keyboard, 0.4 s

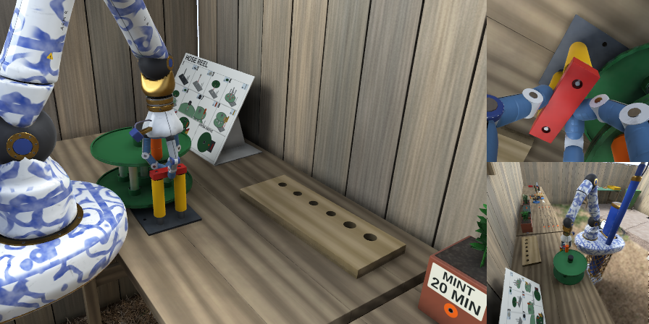R -170 471 961, 5 100 -5, -52 7 85, 15, tips 0 -23 146, 5 10 140, -5 10 141. Base. Camera 613, 1 42 91, 100 -2 0

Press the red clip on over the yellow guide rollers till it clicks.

> r3 index 0 0 1
